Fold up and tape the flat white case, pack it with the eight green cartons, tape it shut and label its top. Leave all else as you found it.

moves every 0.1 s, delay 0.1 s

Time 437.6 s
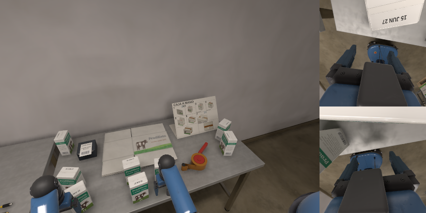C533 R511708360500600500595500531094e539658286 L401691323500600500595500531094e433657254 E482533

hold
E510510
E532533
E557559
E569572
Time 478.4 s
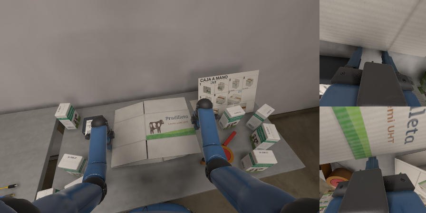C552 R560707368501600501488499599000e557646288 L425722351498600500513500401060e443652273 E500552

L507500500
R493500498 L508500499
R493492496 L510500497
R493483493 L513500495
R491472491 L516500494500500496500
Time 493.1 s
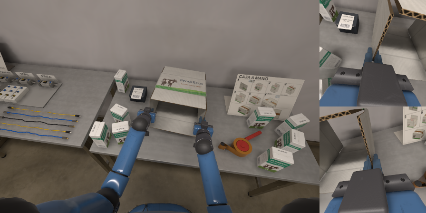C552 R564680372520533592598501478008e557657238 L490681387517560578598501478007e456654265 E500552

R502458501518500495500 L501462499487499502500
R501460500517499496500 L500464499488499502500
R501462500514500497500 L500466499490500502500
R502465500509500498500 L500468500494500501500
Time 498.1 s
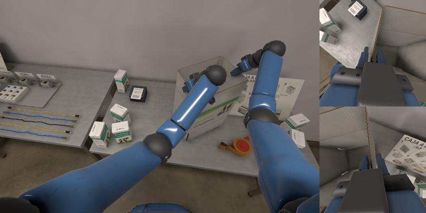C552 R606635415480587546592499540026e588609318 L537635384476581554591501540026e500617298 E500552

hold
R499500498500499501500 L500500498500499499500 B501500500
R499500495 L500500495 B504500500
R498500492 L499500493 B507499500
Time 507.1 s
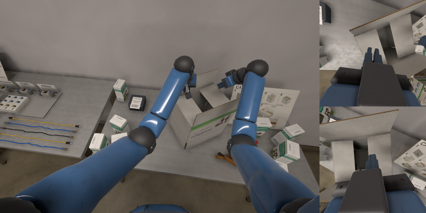C552 R584643396472583548588502547000e577632302 L537640389526590534596481478016e485621306 E500552

R498480442512498507500 L483473495504519488500
R498488441511498506500 L493487498502510494500
R496500441508498505500 L499496499
R494511441504498504500
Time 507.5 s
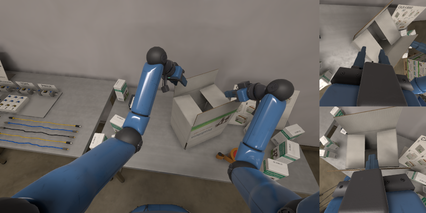C552 R584634372464571561587501550000e577646283 L530629387551581528580467451040e475625308 E500552

R492523444499497504500
R490532447495497504500
R491530458495498503500 L499499500
R494523472496499502500
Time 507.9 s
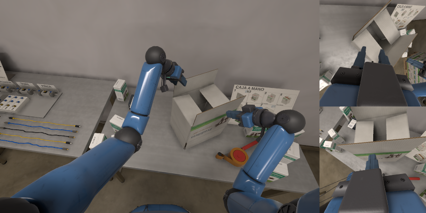C552 R580643347459568560585506552000e569654262 L529628387551581528580467450040e474625309 E500552

R497514485
hold
hold
hold
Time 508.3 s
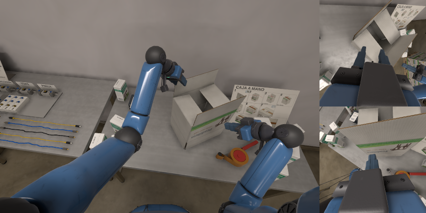C552 R579650339457569558585509553000e565656254 L529628387551581528580466451040e474624309 E500552

hold
B502502497
B507505492
B513509487
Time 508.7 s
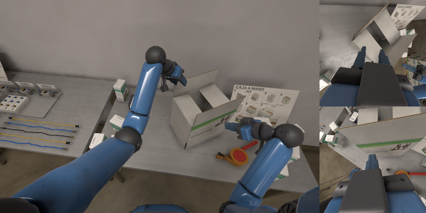C552 R579650339457569558585509553000e564656255 L529628387551581528580467451040e474624309 E500552

B518512481
L498502504499500499500 B522515476
B526518471
B530520468
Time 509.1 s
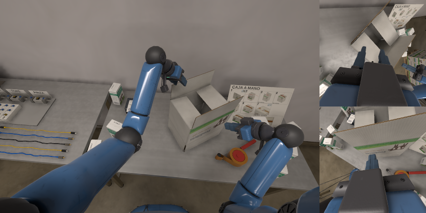C552 R579650340457569558585509553000e564656255 L529628387551581528580466451040e474624309 E500552

B532521465
B534522464
L501500500 B534523463
B534522463
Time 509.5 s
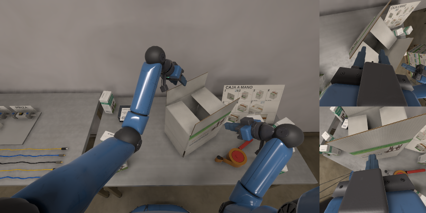C552 R579650340457569558585509553000e565656255 L529628387552581528580466451040e474624309 E500552

B532521464
B530520467
B527519470
B524516474
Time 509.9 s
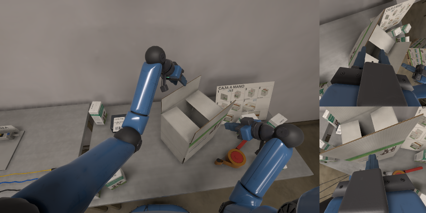C552 R579650339457570557585509553000e565656254 L529628387552581527580466451040e474624308 E500552

B519513479
B514510485
B509506490
hold
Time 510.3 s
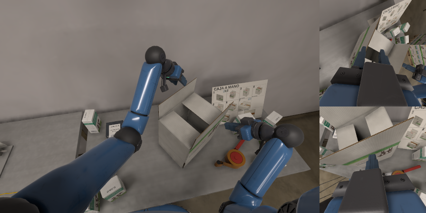C552 R579650339457570557585509553000e565656254 L529628387552581527580465451040e474624308 E500552

hold
hold
hold
hold
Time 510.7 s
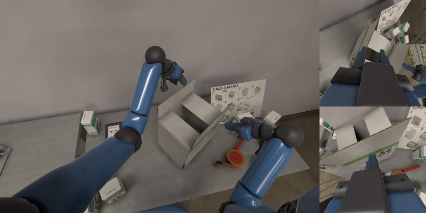C552 R579650339457569558584509553000e564656255 L529628387552581527580466451040e474624309 E500552

hold
hold
hold
hold
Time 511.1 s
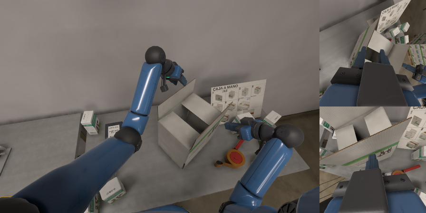C552 R579650339457570557585509553000e565656254 L529628387552581527580466451040e474624308 E500552

hold
R493499494507498503500 L493504495504505497500
R484499490515495506500 L485510491508509494500
R477498489519494507500 L481517487510512492500
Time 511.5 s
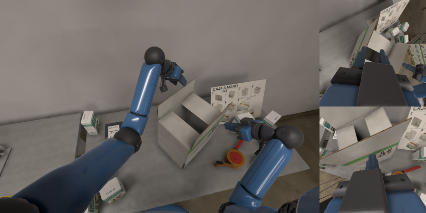C552 R578650339455566560584508554000e563656252 L528629386554580528578466448040e472626308 E500552

R474497490520494507500 L482522485510512492500
R478498496514495505500 L489527490506507495500
R484499505507498503500 L497529496
R487502512502499501500 L507524495499501500500
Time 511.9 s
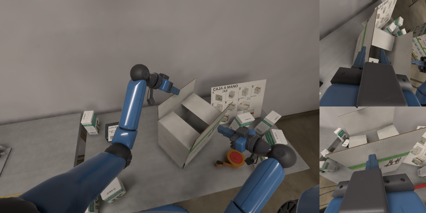C552 R569649335444545570578500562000e554657241 L522638382566570528566466433040e465637299 E500552

R487504515499500499500 L513516491498501500500
R485505517497500498500 L516508486497501500500
R483506517497500497500 L516503482497501501500
R483510516496500496500 L517503480496501501500
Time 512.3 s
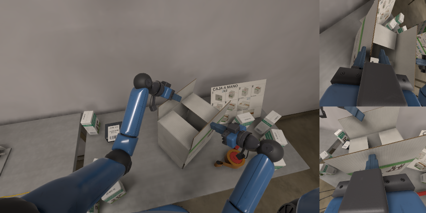C552 R561650341444545569578500563000e554657240 L525646377566570526565464433041e464640294 E500552

R483514516495500496500 L519506479495501500500
R486517515495500496500 L519510480495502500500
R489519512494500496500 L519513482495502500500
R491521509494500496500 L518517483496502502500
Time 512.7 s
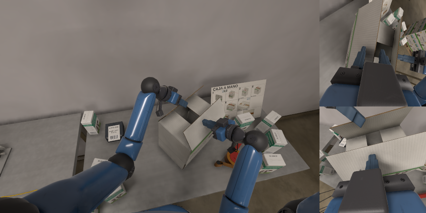C552 R555655348447553566578499563000e556657243 L533648370565573521564462434041e468641291 E500552

R493521507495500496500 L516520485499502504500
R496519504495500497500 L513522487502502507500
R498517502495500497500 L511523490506502510500
R499513501496500498500 L508524492509501513500
